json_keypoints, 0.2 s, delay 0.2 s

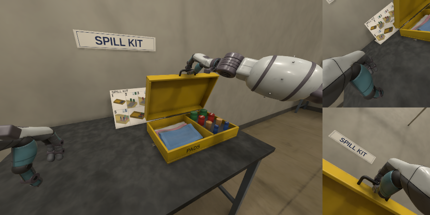R 848 -504 418, 81 1 -59, 59 1 81, 0, tips 23 51 151, 30 69 154, 6 69 153. L 619 166 183, 0 0 -100, -98 20 0, 62, tips 21 -17 153, 30 -99 154, 6 -99 154. Base. Head -25 22. Camera 262 -39 466, 84 -39 -37, -42 -91 0
{"right": {"points": [751.0, -504.4, 488.4, 842.0, -503.7, 409.6, 853.8, -503.5, 425.7], "thumb": [22.5, 51.3, 151.4], "index": [29.6, 69.1, 153.6], "middle": [6.1, 68.6, 153.1]}, "left": {"points": [619.0, 166.4, 303.1, 579.2, 174.5, 183.0, 659.3, 158.2, 183.2], "thumb": [21.0, -17.0, 153.1], "index": [30.0, -99.1, 154.5], "middle": [5.8, -99.2, 154.3]}, "base": [0.0, 0.0, 0.000], "head": [-0.436, 0.384]}

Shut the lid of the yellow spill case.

{"right": {"points": [684.7, -507.8, 458.8, 779.0, -505.7, 384.0, 790.1, -505.6, 400.7], "thumb": [23.1, 62.2, 147.8], "index": [29.6, 59.0, 149.6], "middle": [6.4, 64.4, 151.1]}, "left": {"points": [618.4, 166.3, 303.4, 578.9, 174.5, 183.2, 658.9, 158.1, 183.6], "thumb": [21.1, -17.0, 153.0], "index": [29.9, -98.4, 154.4], "middle": [5.8, -99.0, 154.3]}, "base": [0.0, 0.2, 0.000]}
